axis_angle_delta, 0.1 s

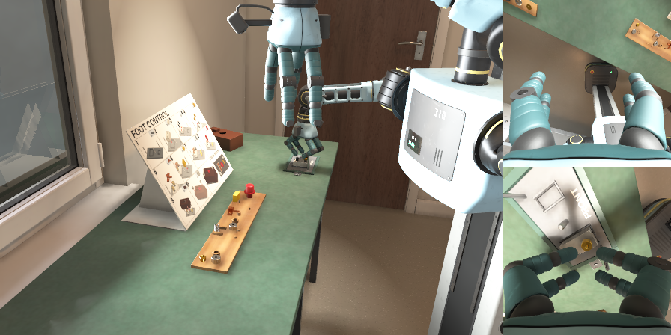R 209 -591 44, 3 2 -100, -59 81 0, 21, tips 19 -18 109, 19 18 109, -19 18 109, -19 -18 109. L 468 186 452, 0 0 -100, 0 -100 0, 112, tips 19 66 131, 19 -66 131, -19 -66 131, -19 66 131. Base. Camera 629 797 617, -16 -91 -39, -99 16 2

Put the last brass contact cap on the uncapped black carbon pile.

right position: 1.4 1.9 2.5; rotation: 0.05 0.05 -1.00 1.0; gripper: 2.5; thumb: 0.0 -0.2 0.0; index: 0.0 0.2 0.0; middle: 0.0 0.2 0.0; ring: 0.0 -0.2 0.0
left position: 0.0 0.0 0.0; rotation: -0.75 -0.66 0.00 0.1
base: 0.0 0.0 0.0
